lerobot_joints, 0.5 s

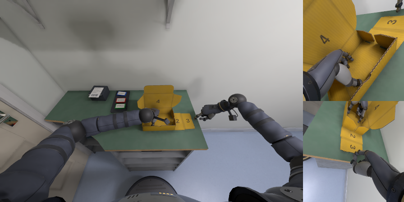R joints 24 58 -26 88 86 -73 -57, 483 -378 878, -6 -11 -99, 42 90 -13, 0, tips 33 78 94, 29 109 121, 5 40 64, -10 37 59, -22 38 54. L joints 55 19 -84 99 25 -70 62, 499 -44 867, 1 -1 -100, -92 39 -1, 48, tips 15 -3 124, 15 -89 126, 6 -43 72, -10 -41 64, -21 -39 58. Torso joints 751. Base. Head -2 47. Camera 126 -3 1462, 68 -3 -73, -4 -100 0
{"right_j1.pos": 23.6, "right_j2.pos": 58.3, "right_j3.pos": -26.1, "right_j4.pos": 87.9, "right_j5.pos": 86.0, "right_j6.pos": -73.1, "right_j7.pos": -57.0, "right_grip.pos": 0, "right_thumb_x.pos": 32.7, "right_thumb_y.pos": 77.6, "right_thumb_z.pos": 94.5, "right_index_x.pos": 28.7, "right_index_y.pos": 109.5, "right_index_z.pos": 121.1, "right_middle_x.pos": 5.0, "right_middle_y.pos": 40.4, "right_middle_z.pos": 63.6, "right_ring_x.pos": -10.1, "right_ring_y.pos": 37.5, "right_ring_z.pos": 58.5, "right_little_x.pos": -22.0, "right_little_y.pos": 37.8, "right_little_z.pos": 54.3, "left_j1.pos": 55.4, "left_j2.pos": 18.9, "left_j3.pos": -83.9, "left_j4.pos": 99.4, "left_j5.pos": 24.7, "left_j6.pos": -69.8, "left_j7.pos": 62.1, "left_grip.pos": 50, "left_thumb_x.pos": 14.5, "left_thumb_y.pos": -3.3, "left_thumb_z.pos": 124.3, "left_index_x.pos": 15.0, "left_index_y.pos": -88.7, "left_index_z.pos": 125.9, "left_middle_x.pos": 6.2, "left_middle_y.pos": -43.5, "left_middle_z.pos": 72.3, "left_ring_x.pos": -9.7, "left_ring_y.pos": -40.8, "left_ring_z.pos": 64.2, "left_little_x.pos": -21.2, "left_little_y.pos": -39.3, "left_little_z.pos": 58.0, "t1.pos": 751.1, "forward.pos": 0.0, "left.pos": 0.0, "turn_left.pos": 0.0, "pan.pos": -2.3, "tilt.pos": 47.1}

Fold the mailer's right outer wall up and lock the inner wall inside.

{"right_j1.pos": 23.8, "right_j2.pos": 58.3, "right_j3.pos": -26.4, "right_j4.pos": 87.9, "right_j5.pos": 84.9, "right_j6.pos": -73.0, "right_j7.pos": -56.6, "right_grip.pos": 0, "right_thumb_x.pos": 32.8, "right_thumb_y.pos": 77.5, "right_thumb_z.pos": 94.5, "right_index_x.pos": 28.2, "right_index_y.pos": 110.1, "right_index_z.pos": 121.4, "right_middle_x.pos": 5.0, "right_middle_y.pos": 40.4, "right_middle_z.pos": 63.5, "right_ring_x.pos": -10.2, "right_ring_y.pos": 37.5, "right_ring_z.pos": 58.5, "right_little_x.pos": -21.5, "right_little_y.pos": 37.1, "right_little_z.pos": 55.0, "left_j1.pos": 54.7, "left_j2.pos": 18.7, "left_j3.pos": -84.5, "left_j4.pos": 98.1, "left_j5.pos": 24.4, "left_j6.pos": -69.1, "left_j7.pos": 62.0, "left_grip.pos": 34, "left_thumb_x.pos": 15.3, "left_thumb_y.pos": -7.7, "left_thumb_z.pos": 125.0, "left_index_x.pos": 15.6, "left_index_y.pos": -86.2, "left_index_z.pos": 125.6, "left_middle_x.pos": 6.2, "left_middle_y.pos": -43.5, "left_middle_z.pos": 68.7, "left_ring_x.pos": -9.7, "left_ring_y.pos": -40.8, "left_ring_z.pos": 61.2, "left_little_x.pos": -21.4, "left_little_y.pos": -39.8, "left_little_z.pos": 55.5, "t1.pos": 750.3, "forward.pos": 0.0, "left.pos": 0.0, "turn_left.pos": 0.0, "pan.pos": -2.4, "tilt.pos": 47.1}
